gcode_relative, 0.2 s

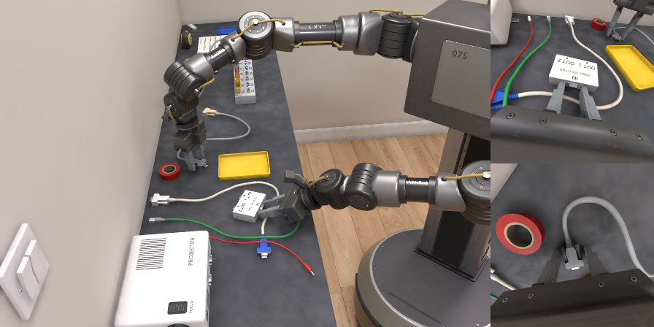R 536 -614 15, -4 6 -100, -95 -32 2, 46. L 561 -314 16, 31 -78 -54, -93 -37 -1, 29. Camera 1184 261 824, -55 -57 -61, -68 73 -7

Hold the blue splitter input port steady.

T1 G91 G1 X-0.2 Y-0.1 Z0.0 A0.0 B0.0 C0.0 S5.8
T2 G91 G1 X0.0 Y0.0 Z0.0 A0.0 B0.0 C0.0 S0.0
